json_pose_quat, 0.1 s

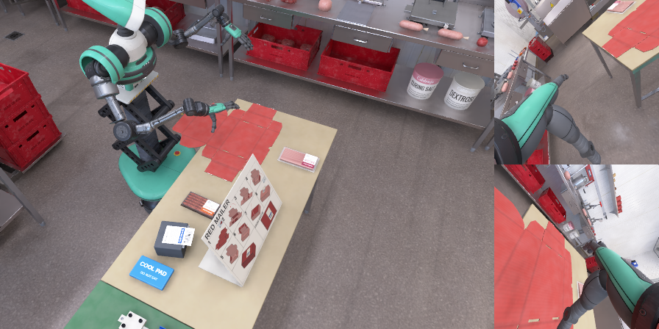R 594 -55 941, 47 13 -87, 25 93 28, 96, tips 15 -36 107, 21 130 107, 4 131 108, -13 131 104, -31 124 85. L 373 485 980, 0 0 -100, -100 0 0, 96, tips 22 31 114, 27 -143 97, 4 -154 102, -18 -146 96, -38 -123 85. Base. Camera 1221 -1162 2119, -27 59 -77, 90 43 1
{"right": {"position": [0.594, -0.055, 0.941], "rotation": [0.229, 0.158, 0.955, 0.106], "gripper": 0.096, "thumb": [0.015, -0.036, 0.107], "index": [0.021, 0.130, 0.107], "middle": [0.004, 0.131, 0.108], "ring": [-0.013, 0.131, 0.104], "little": [-0.031, 0.124, 0.085]}, "left": {"position": [0.373, 0.485, 0.980], "rotation": [0.001, 0.707, -0.707, 0.001], "gripper": 0.096, "thumb": [0.022, 0.031, 0.114], "index": [0.027, -0.143, 0.097], "middle": [0.004, -0.154, 0.102], "ring": [-0.018, -0.146, 0.096], "little": [-0.038, -0.123, 0.085]}, "base": [0.000, 0.000, 0.000]}

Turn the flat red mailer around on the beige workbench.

{"right": {"position": [0.563, -0.078, 0.935], "rotation": [0.117, 0.194, 0.965, 0.132], "thumb": [0.015, -0.037, 0.107], "ring": [-0.013, 0.130, 0.104], "little": [-0.031, 0.125, 0.083]}, "left": {"position": [0.374, 0.485, 0.980], "thumb": [0.022, 0.032, 0.114], "index": [0.027, -0.144, 0.096], "ring": [-0.018, -0.147, 0.095]}}
